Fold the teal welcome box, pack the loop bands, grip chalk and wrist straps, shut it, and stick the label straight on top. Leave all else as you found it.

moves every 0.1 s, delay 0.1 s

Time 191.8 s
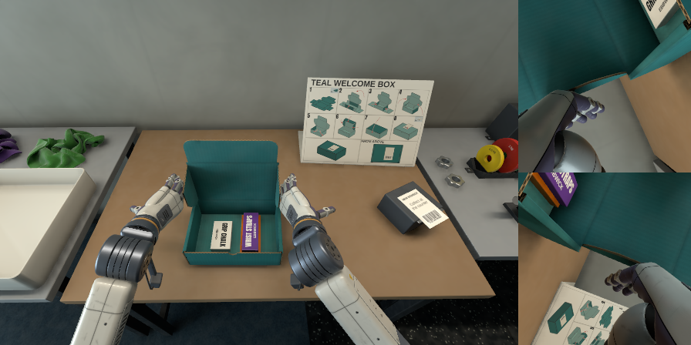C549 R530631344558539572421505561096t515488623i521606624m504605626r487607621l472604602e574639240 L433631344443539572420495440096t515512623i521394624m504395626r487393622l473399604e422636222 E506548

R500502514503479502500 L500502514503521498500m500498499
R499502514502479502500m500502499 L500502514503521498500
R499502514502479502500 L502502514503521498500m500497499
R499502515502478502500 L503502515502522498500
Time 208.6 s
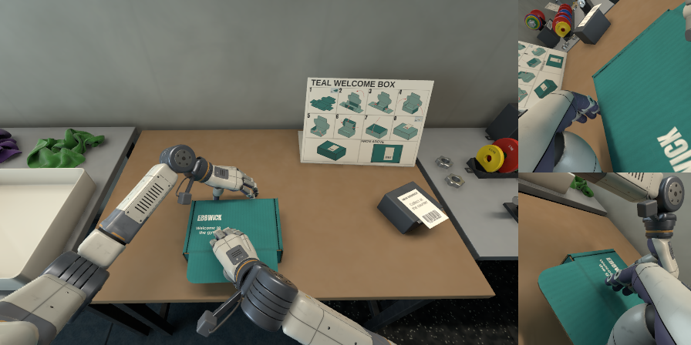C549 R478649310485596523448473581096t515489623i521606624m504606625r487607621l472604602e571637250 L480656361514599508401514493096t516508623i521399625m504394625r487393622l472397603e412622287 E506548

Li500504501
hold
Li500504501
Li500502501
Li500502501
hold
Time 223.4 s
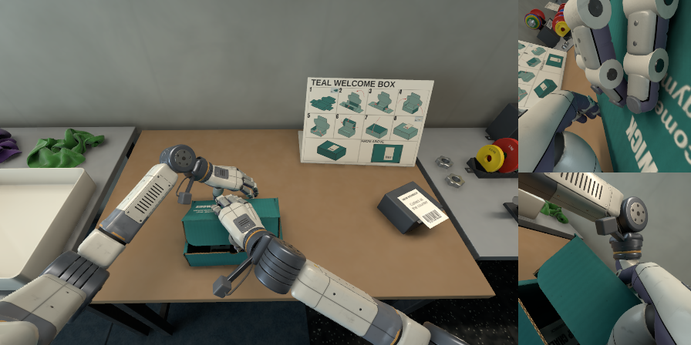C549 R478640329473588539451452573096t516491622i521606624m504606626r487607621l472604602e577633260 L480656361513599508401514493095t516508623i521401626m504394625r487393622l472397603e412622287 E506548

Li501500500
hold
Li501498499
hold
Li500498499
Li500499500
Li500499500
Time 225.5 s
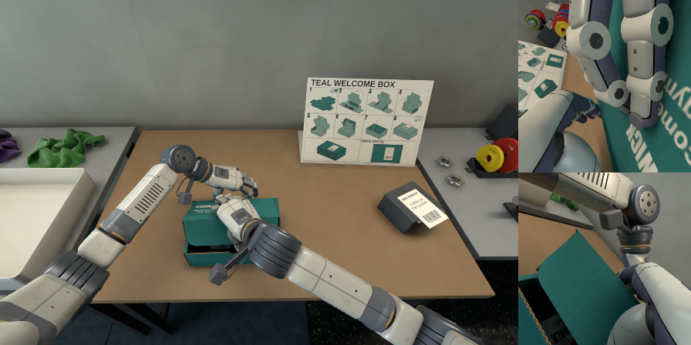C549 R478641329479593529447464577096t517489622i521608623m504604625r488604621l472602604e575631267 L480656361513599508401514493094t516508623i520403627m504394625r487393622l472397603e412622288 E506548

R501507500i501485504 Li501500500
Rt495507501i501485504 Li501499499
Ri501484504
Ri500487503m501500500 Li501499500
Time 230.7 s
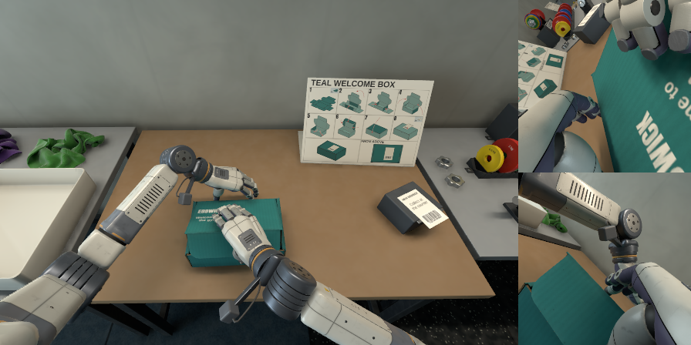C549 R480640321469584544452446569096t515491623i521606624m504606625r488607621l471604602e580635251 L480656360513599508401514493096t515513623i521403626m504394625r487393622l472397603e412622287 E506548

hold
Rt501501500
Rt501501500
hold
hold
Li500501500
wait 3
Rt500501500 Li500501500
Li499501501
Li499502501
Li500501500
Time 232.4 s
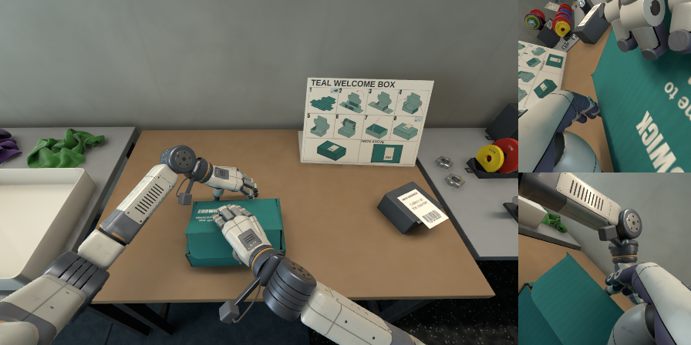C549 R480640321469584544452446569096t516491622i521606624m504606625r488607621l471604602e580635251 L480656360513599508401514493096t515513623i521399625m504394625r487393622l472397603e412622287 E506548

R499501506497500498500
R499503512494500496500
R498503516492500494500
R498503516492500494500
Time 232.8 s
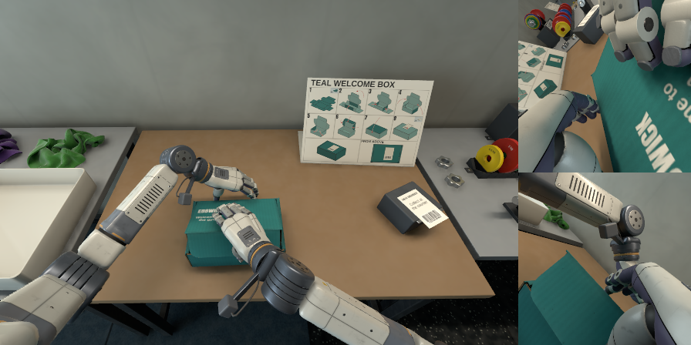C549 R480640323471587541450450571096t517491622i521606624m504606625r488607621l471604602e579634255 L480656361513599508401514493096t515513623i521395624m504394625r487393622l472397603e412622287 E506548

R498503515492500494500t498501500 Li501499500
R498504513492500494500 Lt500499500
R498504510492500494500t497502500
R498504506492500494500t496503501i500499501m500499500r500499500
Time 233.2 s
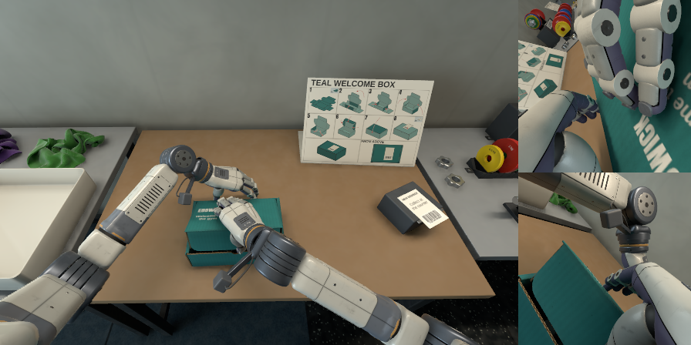C549 R479642328478593530447463576096t517490622i521606624m504606625r488607621l471604602e576632264 L480656360513599508401514493096t515512623i521394624m504394625r487393622l472397603e412622287 E506548

R498504503492500495500
R499504502492500495500t496505502i500497501m500497500r500497500l501498501 Li501501500
R500504499493499495500r500497500e495494513 Lt501500500i501502500
R501506496494499495500t496505501r500498500e497495510 Li501502501
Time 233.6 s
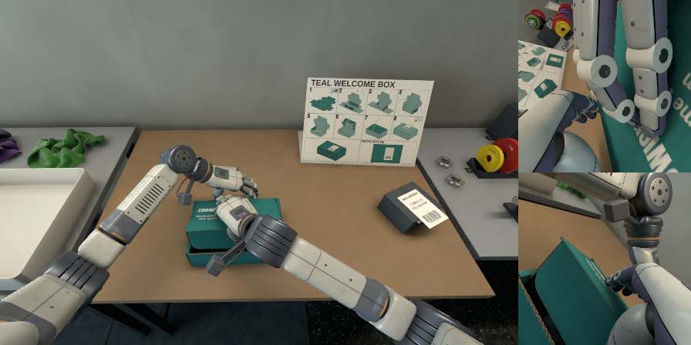C549 R479643330485597520445475580096t516490623i521605624m504605625r488605621l472604603e572630270 L480656361513599508401514493096t514511623i521394624m504394625r487393622l472397603e412622287 E506548

R502506492495500496500i501497501 Lt502499500i501503501
R503506488496500497500t497502500i501498501m500501500r500502500l500501499 Lt502498500i501504501
R503506487497500497500 Lt501498501i501505501
R503507488497499497500t498501500i501498501m500502500r500503500l500502499 Lt499502500i500501500
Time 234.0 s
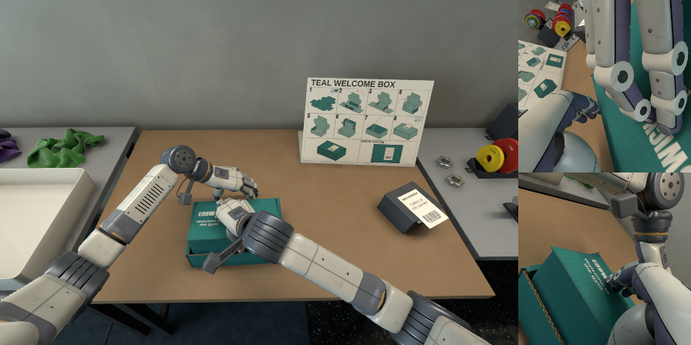C549 R479645327490598514444483581096t514492623i521606624m504604625r488604621l472602603e571629272 L480656360513599508401514493096t516510623i521398625m504394625r487393622l472397603e412622287 E506548

R502509492497499498500t500500499m500502500l500500501 Li500496499
R502510495497500498500t502496500i500498501l500500501 Li499495499
R501511497t502495500l500501500 Li500496499
R500510498t502496500
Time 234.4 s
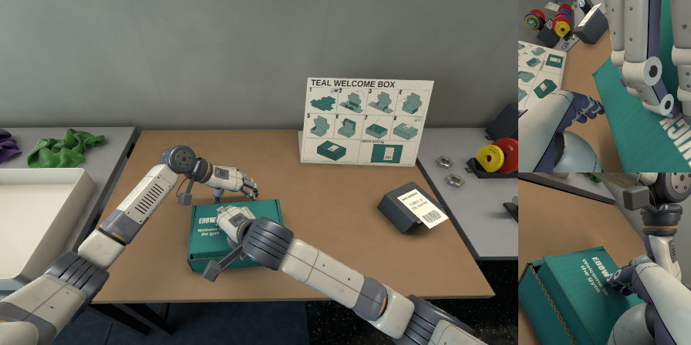C549 R480648324492599511443487581096t513492623i522606624m504608625r488607621l472603603e572630270 L480656360513599508401514493096t515512623i521396624m504394625r487393622l472397603e412622287 E506548

R500508499m499498501 Li500499500
hold
Ri500501500m500497501
hold
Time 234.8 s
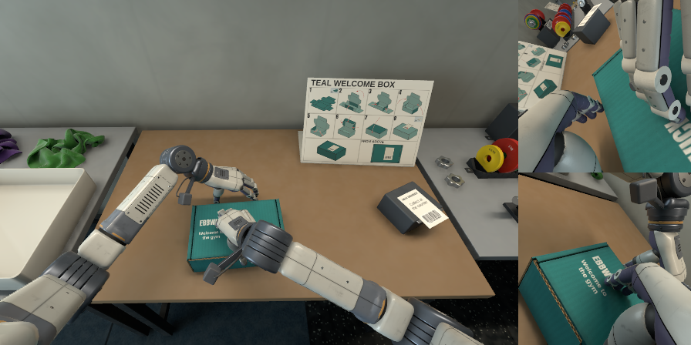C549 R480650323493599511443487581096t515488623i521605625m504609625r488607621l472603603e572630270 L480656360513599508401514493096t515512623i521394624m504394625r487393622l472397603e412622287 E506548

Rm500496501
hold
Rm500496501
Rm500495501
hold
Rm500494501
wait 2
Rm500494501
Rm500493501
hold
Ri500502499
hold
Rm500493502
Ri500504499
Rm500493502
hold
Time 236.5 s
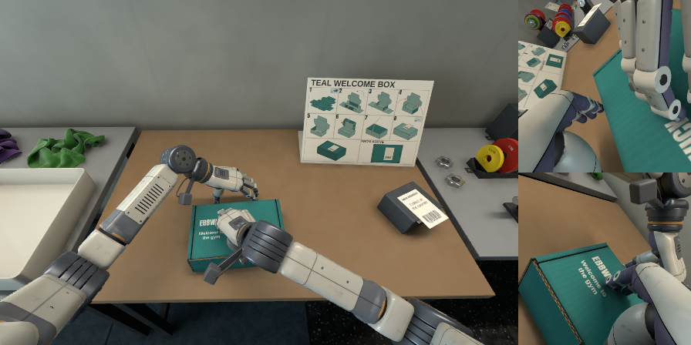C549 R480649323493599511443487581096t515488623i521604625m504607625r488607621l472603603e572630270 L480656360513599508401514493096t515512623i521394624m504394625r487393622l472397603e412622287 E506548

Ri499500500m500492501
Ri500499500
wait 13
Rm501493501
hold
hold
hold
hold
hold
hold
Rm500493501
hold
hold
hold
Rm500493502
hold
hold
hold
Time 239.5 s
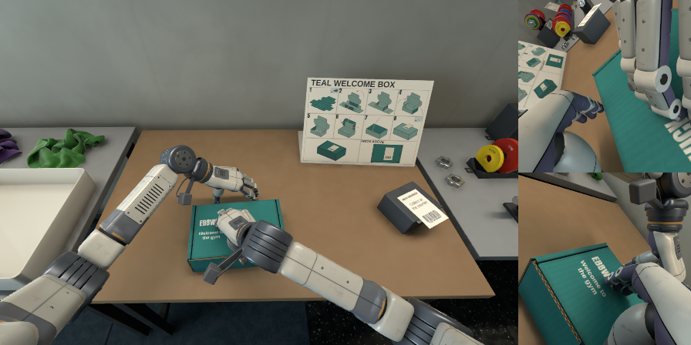C549 R480649323493599511443487581096t515488623i521606624m504606626r488607621l472603603e572630270 L480656360513599508401514493096t515512623i521394624m504394625r487393622l472397603e412622287 E506548

hold
hold
hold
Rm500493501
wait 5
Rm500493500
hold
R501496499 L500492502
R501481499 L500475507
R500469500m500497501 L499462510
R499469500m500504500 L499463510
R503479500t500504502i500494502m500500499r500494500l500497502 L498473506t500498501i500503501m500503500r500503500l500501500
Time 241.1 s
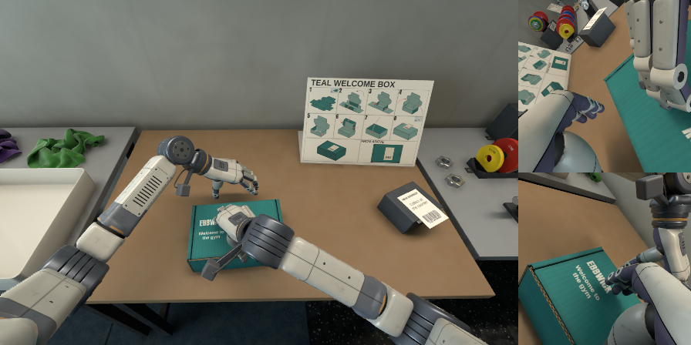C549 R480643323493599510443488581096t515488623i521606624m504600626r488607621l472603603e571629272 L480648363513599508401514493096t515512623i521394624m504394625r487393622l472397603e412619290 E506548

R510490500501500501500m500499499 L499484502
R522498501503500503500t500507501i500491501m500495500r500494500l500496502 L499491500t500495501i500504501m500505500r500505500l500502501
R536501502504500505500m500494500r500494500l500496502 L499495500t500493502m500501500
R550501503506500506500t500511500i500490499m500489500r500488500l500496502e557493474 L498494500t500485503i500506502m500502501r500505500l499501500
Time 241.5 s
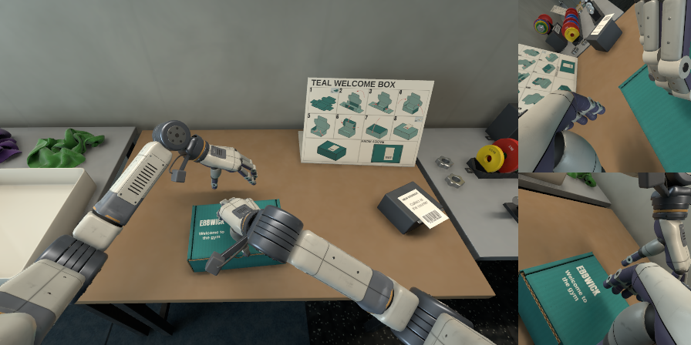C549 R483638323492599511443487581094t515491624i521600626m504600625r488602621l472600605e574628272 L480640364513599508401514493096t515510624i521397625m504397625r488396622l473401605e411617293 E506548

R560501503507500507500i500496500m500495500r500494500l500495502e568486465 L497495499500500499500t500497500i500503500m500501500
R567502502508500508500t500506499i500490500m500489500r500489500l500489503e574477456 L497495498500499499500t500490501i500506501m500504500r500505500l499501501
R574502503509500509500t500506499i500494500m500495500r500494500 L496496498499499499500t500504498i500498499m500502499
R576501503509500510500t500510500i500488500m500488500r500488500l500493501 L496496498499499499500t500501499i500503498m500505500r500505500l500501501
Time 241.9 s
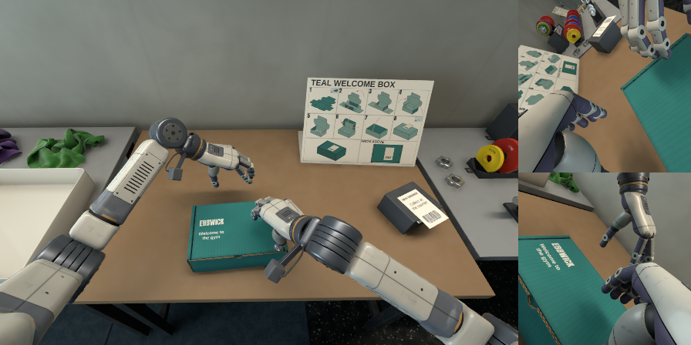C549 R507638325482596521445473579071t515503625i521589625m504590625r488590621l473591608e599623259 L478638364514599508401515493082t515499626i521405627m504400625r488402622l473405607e410616293 E506548

R578501504509500510500t500511500i500495500m500495500r500495500l500495500 L495496498t500501499m500505500l500502501
R577502504509500509500t500510500i500488500m500488500r500488500l500489500 L494497497500499498500t500497499i500505498m500505500r500505500l500504502
R573502504509500509500t500510500i500495500m500495500r500495500 L494497496t500496500i500500499m500505500
R568502503508500508500t500508500i500495500m500495500r500495500l500496500 L494498495499499498500t500496500i500504500m500505500r500505500l500504501
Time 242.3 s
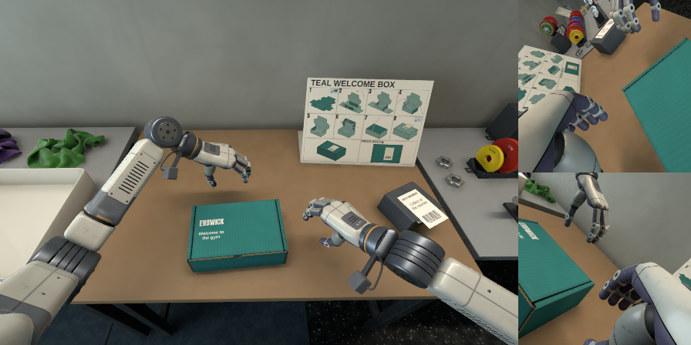C549 R533638326471591531449458575052t515513625i521580625m504580625r488581621l473582609e625603238 L477636363515599508402516492077t515499625i521409626m504405625r488407622l473406608e408616292 E506548

R562502503508500508500t500503500i500496500m500496500r500496500l500497500 L494497495499499498500t500495500i500504500m500505500r500504500l500503501
R558503504507500507500t500501499i500498500m500499500 L493498494499499498500i500505500m500505500r500505500l500505501
R556504503507500507500t501512497i500493498m500496499r500497500 L492498493500499498500t500496500i500504500m500505500r500504500
R556504503507500507500t500505499i500497500m500499500 L492498492500499498500t500495500i500505500m500505500r500505500l500505500
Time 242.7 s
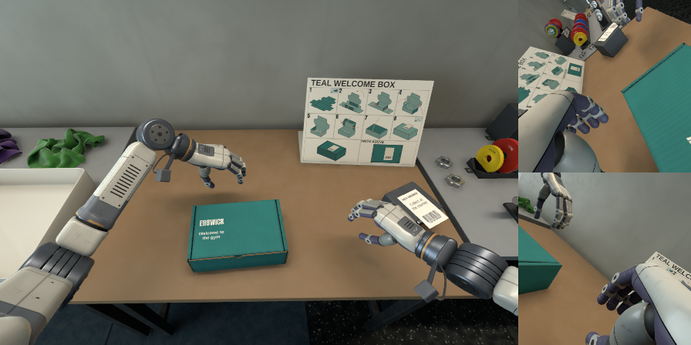C549 R562639328460582542455443569036t515521624i521572625m504572625r488572621l473573609e636582230 L474635361518598507402519490066t515493624i521413625m504412625r488413622l472412609e406617290 E506548

R555506503507500507500t501512498i500494499m500496499 L492499491499499497500i500505500m500505500r500504500
R554507503507500507500t499495502i500502501m500500501 L492499490499498497500t500496500i500505500m500505500r500505500l500504500
R554508503506500507500 L491499489499498497500t500496500i500504500m500505500r500504500l500503500e493505487
R554509503506500507500 L491499487499498497500t500496500i500505500m500505500r500505500l500504500e493505485
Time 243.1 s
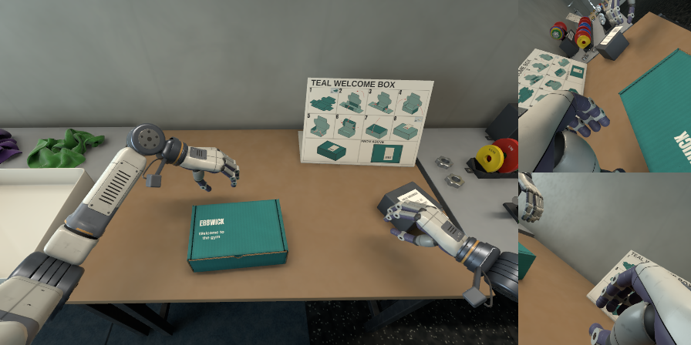C549 R585641330453573549461433563022t516531623i521567625m504570625r488571621l473573609e638575229 L471635357522597507403523488055t515488624i521419625m504418625r488419622l473417609e402618285 E506548

R553509503507500506500t500497500 L491500486499499497500t500496500i500504500m500505500r500504500l500504500
R553510503507500506500 L490500485499499497500t500496500i500505500m500505500r500505500l500504500
R554511503507500507500 L489500484499498497500t500496500i500504500m500505500r500504500l500504500
R553511504506500507500 L490500482499498497500t500496500i500505500m500505500r500505500l500504500
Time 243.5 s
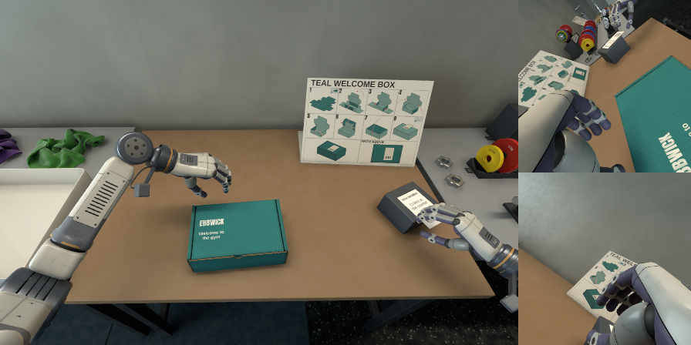C549 R603643331447565555467425557032t515524625i521570625m504571626r488571621l473573609e636581231 L468634352525597507404526486045t515484624i521424625m504424625r488424622l473422609e399620279 E506548

R553511504506500506500 L489500480499498497500t500496500i500504500m500505500r500504500l500504500
R543509503505500505500 L491500483499499497500t500496500m500503500l500503500
R523506501503501503500 L495500491t500496500l500502500
R506502501 Lt500492499i500505499m500502500
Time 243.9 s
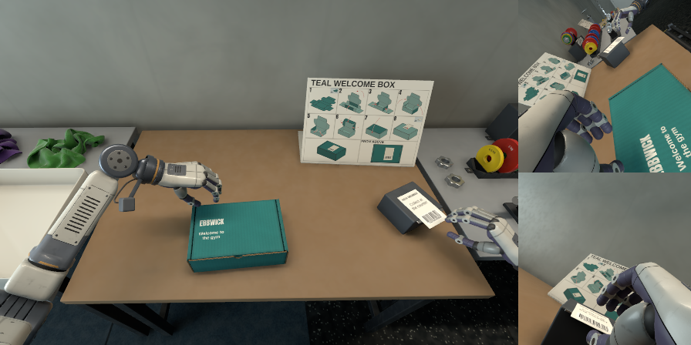C549 R626648332441554560475417550032t515523624i521570625m504571626r488571621l472573609e631593240 L463634344530595506406530483033t515479624i521430625m504430625r488430622l473427609e394620270 E506548

Lt500498500i501500500m499500500
Li500499500
R499500501t500501500i500499500m500499500r500498500l500498500 Lm500499500
R493502509t500506499i500497499m500498499
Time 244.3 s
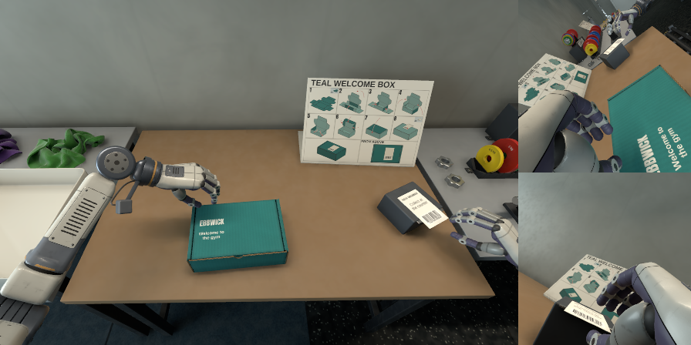C549 R628648332441553561476416549032t515523624i521570625m504571626r488571621l472573609e630595241 L463634343530595506406531483028t515475624i521431625m504431625r488430622l473428609e394620270 E506548

R485505518t500503500i500497500m500496500r500497500l500497500
R481506522t500503500m500499500
R484505519i500498500m500497500r500497500l500497500
R490503512t500502500i500499500m500499500r500497500l500497500
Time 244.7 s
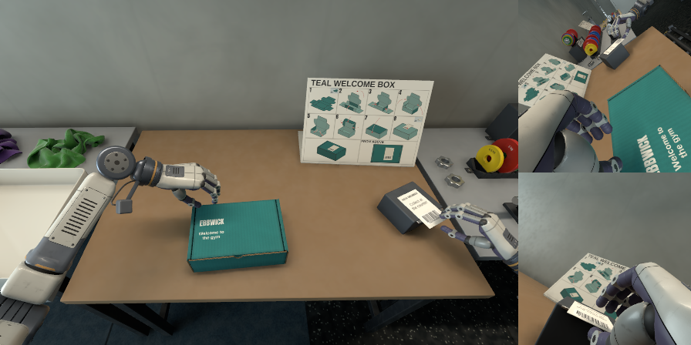C549 R623650338441553561476416549025t515527624i521567625m504568625r488568621l472570610e628597244 L463634343530595506406531483030t515475624i521431625m504431625r488430622l473428609e394620270 E506548

R495501506i500498500m500497500
Rt500503500m500499500
Rt500501500m500498500
hold
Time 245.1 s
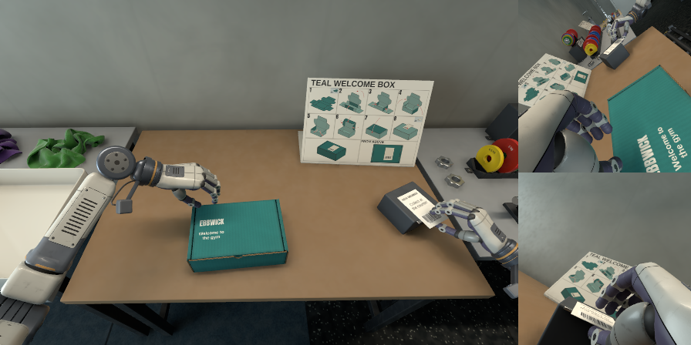C549 R620650341441553561476416549021t515529624i521565625m504566625r488565621l472567610e627598246 L463634344530595506406531483030t515475624i521431625m504431625r488430622l473428609e394620270 E506548

R500500500500499500500t500501500i500499500r500497500l500497500
Rt500506498i500497499m500499499
Rt500501500i500499500m500499500
Rt500504499i500498499m500498499
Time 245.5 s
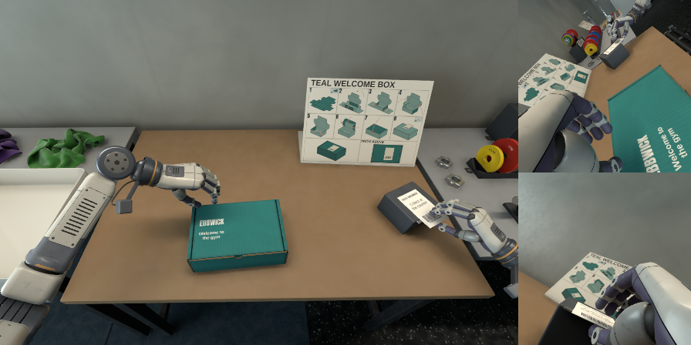C549 R620650341441553561476416549019t515530624i521564625m504564625r488563621l472565610e627598246 L463634344530595506406531483030t515475624i521431625m504431625r488430622l473428609e394620270 E506548

Rt500506498i500497499m500497499
Rt500499501i500499501m500498501
Rt500498501i500501501m500501501
Rt500502500i500499500m500499500
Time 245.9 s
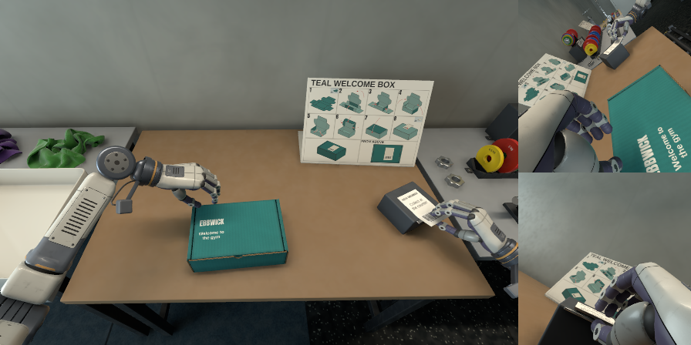C549 R620650341441553561476416549010t515536623i521561625m504562625r488562621l472564610e627598246 L463634344530595506406531483030t515475624i521431625m504431625r488430622l473428609e394620270 E506548

Rt500499500i500499500m500499500r500497500l500497500
Rt500503499i500497499m500498499
Rt500498501i500501500m499500500
Rt500503500i500499500m500499500
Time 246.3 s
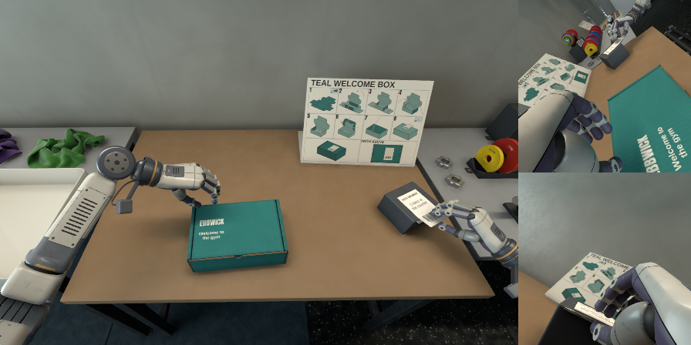C549 R620650341441553561476416549011t515535623i521560625m504561625r488560621l472562610e627598246 L463634343530595506406531483030t515475624i521431625m504431625r488430622l473428609e394620270 E506548

Rt501507498i500497499
Rt500500501i500498500m500498500
Rt499500500i500501500m500499500
Rt499496501i500501501
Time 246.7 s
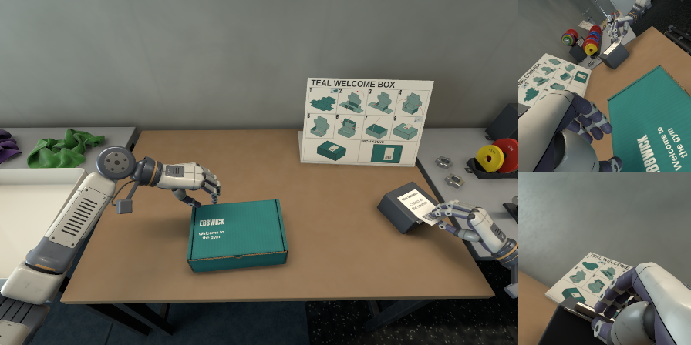C549 R620650341441553561476416549005t516539623i521558624m504560625r488559621l472561609e627598246 L463634344530595506406531483030t515475624i521431625m504431625r488430622l473428609e394620270 E506548

Rt500501500m500499500r500497500l500497500
Rt500501501i500498501m500497501
Rt500501500i500499500m500499500
Rt501506498i500496499m500498499
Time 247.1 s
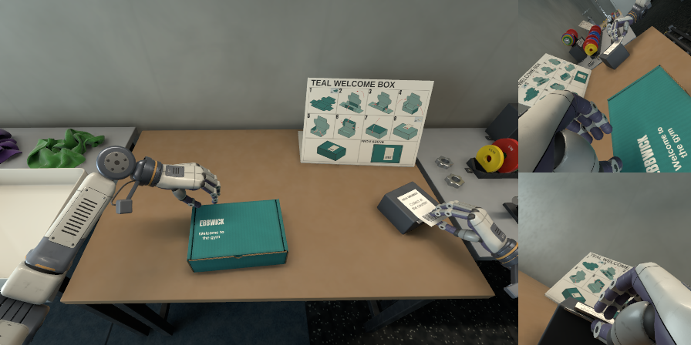C549 R620650341441553561476416549007t515537624i521559625m504558625r488557621l472559610e627598246 L463634344530595506406531483030t515475624i521431625m504431625r488430622l473428609e394620270 E506548

Rt500504500i500494500m500494500r500496500l500495500
Rt500502501i500496500m500496500
Rt499501501i500495500m500501500r499500500
Rt500501499i500498499m500499499r500499500l501495500
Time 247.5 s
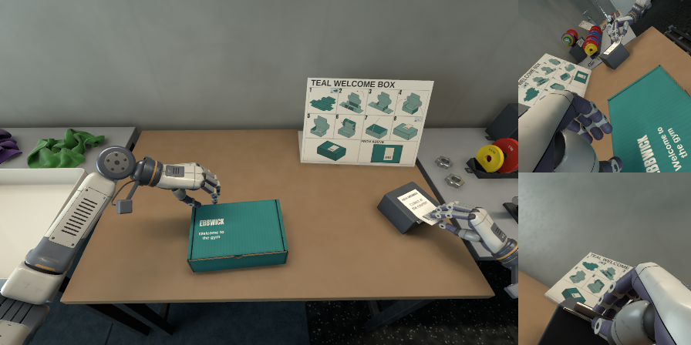C549 R620650341441553561476416549000t515539624i521554626m504555626r488554622l472555610e627598246 L463634344530595506406531483030t515475624i521431625m504431625r488430622l473428609e394620270 E506548

Rt500505498i500497499m500497499
Rt501510496i499495498m500495499r500498499
Rt501511496r500498499
Rt501511496
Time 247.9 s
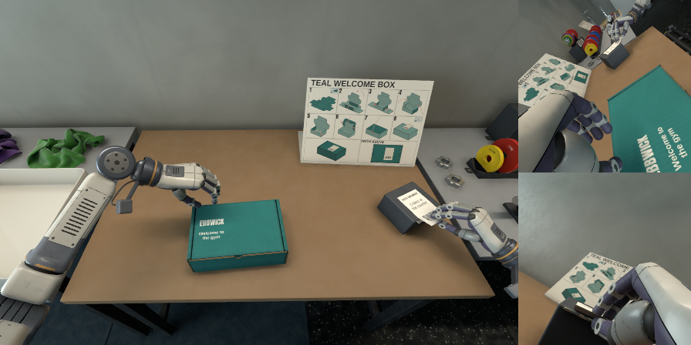C549 R620650341441553561476416549000t515540624i521553625m504554625r487554622l473550610e627598246 L463634344530595506406531483030t515475624i521431625m504431625r488430622l473428609e394620270 E506548

Ri500495498
hold
hold
R500497501 L513502500t500497500i500501500m500501500r500504500l500504500
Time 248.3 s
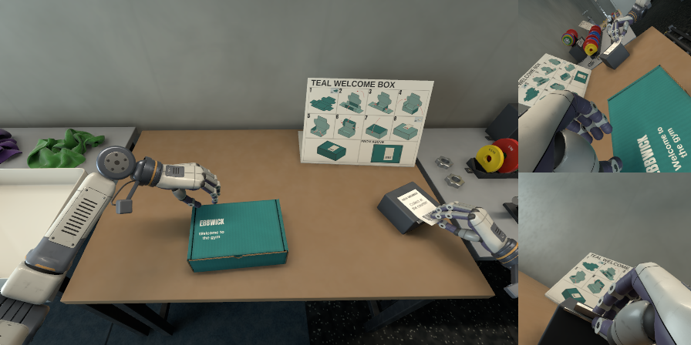C549 R620650341441553561476416549000t515541624i521552625m504554625r487554621l473550610e627598246 L463634344530595506406531483030t515475624i521431625m504431625r488430622l473428609e394620270 E506548

R499494502 L524503501t501486497i500507499m500503499
Re500501494 L521502501t500495499i500502500m500501500
R500497501e497508493 L508500500500499500500t501486496i500508498m500505499
Re494513492 Lt499501500i500501500m500501500
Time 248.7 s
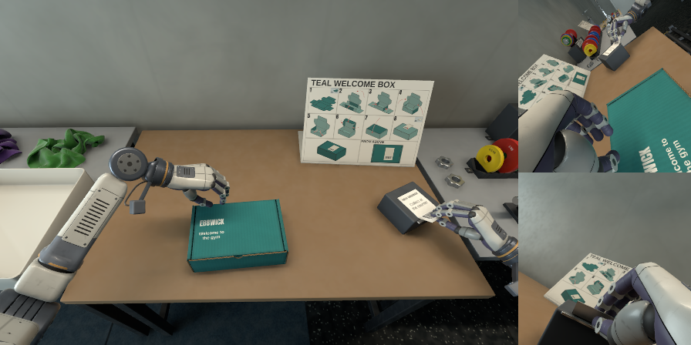C549 R620649342441553561475416549000t515541623i521552625m504553625r487553621l473550610e628598245 L469635344530595506406531483019t516468623i521434625m504432625r488433622l473431609e397622271 E506548

Re493513493 Lt500493498i500505499m500502499
Re492514494 Lt499510503i500496502m500499501
Re491514495 Li500497501
Re490514495
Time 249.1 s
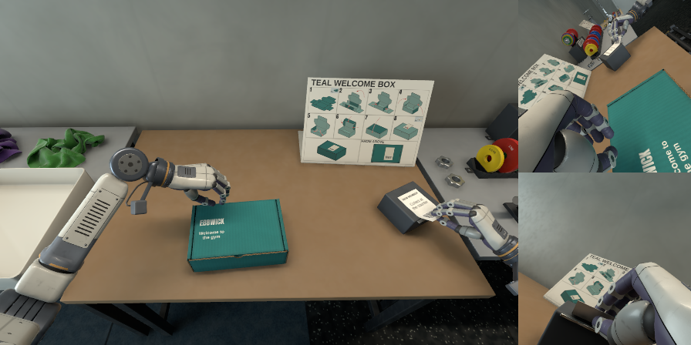C549 R620648342441553561476416549000t515541623i521553625m504553625r487553621l473550610e625603242 L470634344530595506407531482011t516463622i521438624m504435624r488434622l473432609e397622271 E506548

Re490514496 L500500500i500499500
Re489515497 Lt500501500
Re488515498
Re487515499
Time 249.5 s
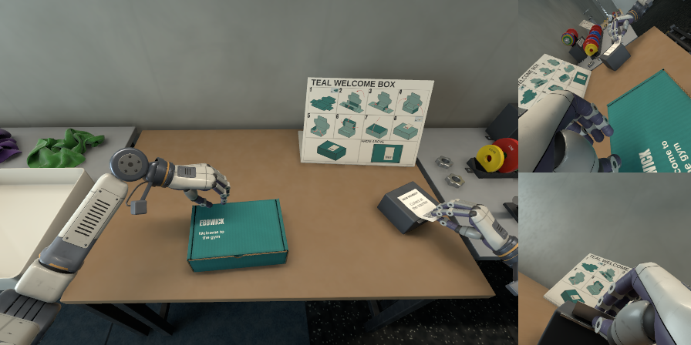C549 R620648342441553561476416549000t515541623i521553625m504553625r487553621l473550610e621609241 L470635344530595506407531482023t515472625i521435625m504434625r488434622l473432609e397622271 E506548

Re487514501
Re486514502
Re486513502 L502500500t500496500i500503500m500504500r500503500l500503500
R500494501 L512502501t501492498i500504499m500502499
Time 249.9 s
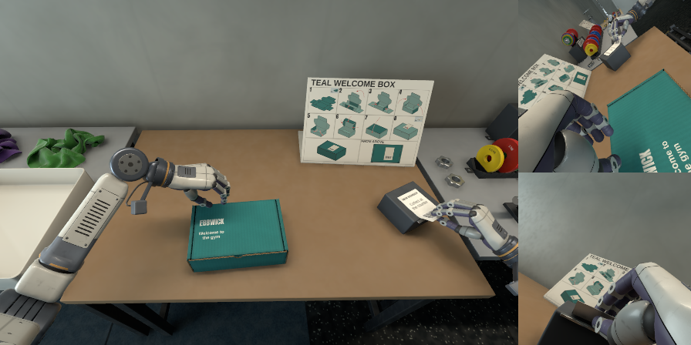C549 R620648342441553561476416549000t515541623i521553625m504553625r487553621l473550610e616615241 L470635344530595506407531482023t515472624i521435625m504434625r488434622l473432609e397622271 E506548

R499487503 L523502501t500497500i500503500m500503500l500503500
R497479507m500497498 L521502500t501492498i500504499m500502499
R496474509 Lt499502501i500500501m500501501
R496468510e505496495 Li500499500
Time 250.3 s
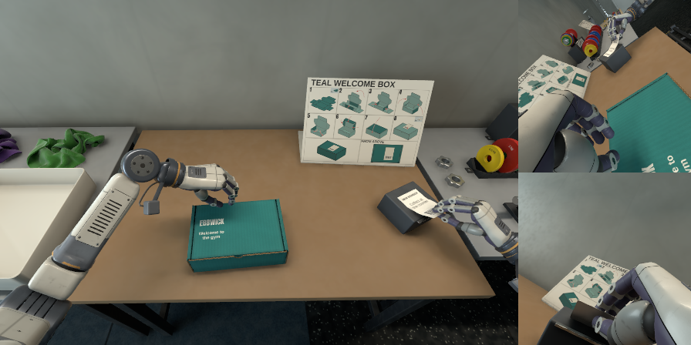C549 R619644343441553561476416549000t516541623i521553625m504553625r487553621l473550610e615616240 L476635344530595506407531482013t516466624i521439625m504437625r488437621l473435609e400623273 E506548

R495465510e505495495
R495467509
R496472506 Lm500500499
R494483503
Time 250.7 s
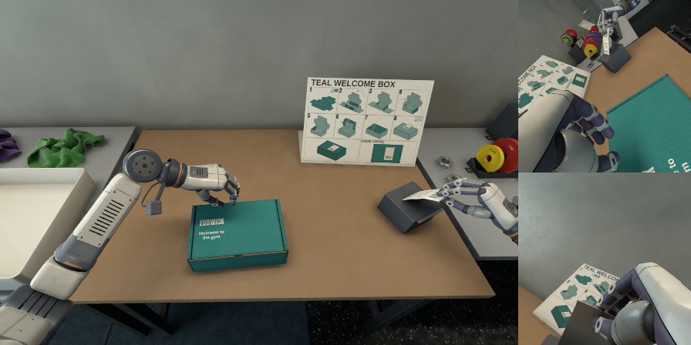C549 R618631347441553561475416549000t515542623i521553625m504553625r487553621l473550610e618613238 L477635344530595506407531482016t515469624i521438625m504437626r488437621l473435609e401623273 E506548

R491493501
R487499500501501500500
R483500500501502500500
R478500499500502500500
